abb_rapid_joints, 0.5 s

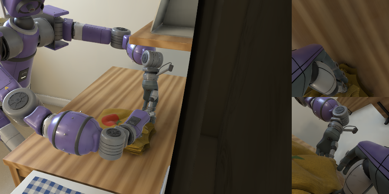R joints 100 21 -59 33 139 -75 -94, 657 -60 78, 7 65 -76, 8 75 66, 44, tips 15 16 124, 21 75 125, 4 76 125, -13 76 122. L joints 114 31 -84 73 97 -68 138, 640 42 70, 17 -87 -47, 5 -47 88, 0, tips 14 -37 125, 22 -50 126, 5 -50 127, -13 -47 121. Torso joints 325. Base. Camera 921 -706 592, -32 81 -49, 92 39 3
T_ROB_R: MoveAbsJ [99.8,21.0,-58.5,33.3,138.8,-75.0,-93.5], vmax, fine, tool0;
T_ROB_R: g_MoveTo 44.3;
T_ROB_R: Set_thumb [15.3,16.2,124.2];
T_ROB_R: Set_index [20.9,75.2,125.0];
T_ROB_R: Set_middle [3.9,75.8,124.9];
T_ROB_R: Set_ring [-12.6,76.1,121.6];
T_ROB_L: MoveAbsJ [113.7,30.9,-84.4,72.6,97.0,-67.5,137.6], vmax, fine, tool0;
T_ROB_L: g_MoveTo 0.0;
T_ROB_L: Set_thumb [13.7,-37.0,125.2];
T_ROB_L: Set_index [21.8,-50.2,125.6];
T_ROB_L: Set_middle [4.8,-50.4,127.2];
T_ROB_L: Set_ring [-12.7,-46.8,121.4];
Set_torso [325.3];
Set_base [0.0,0.0,0.0];

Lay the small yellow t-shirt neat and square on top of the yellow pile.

T_ROB_R: MoveAbsJ [100.1,21.7,-58.2,33.3,138.7,-75.9,-93.3], vmax, fine, tool0;
T_ROB_R: g_MoveTo 30.5;
T_ROB_R: Set_thumb [15.4,23.4,124.2];
T_ROB_R: Set_index [20.9,67.6,125.0];
T_ROB_R: Set_middle [3.9,68.0,124.9];
T_ROB_R: Set_ring [-12.6,66.4,121.6];
T_ROB_L: Set_thumb [20.2,-77.9,102.6];
T_ROB_L: Set_index [18.0,-26.2,112.9];
T_ROB_L: Set_middle [5.6,-34.7,118.2];
T_ROB_L: Set_ring [-12.6,-46.9,121.1];
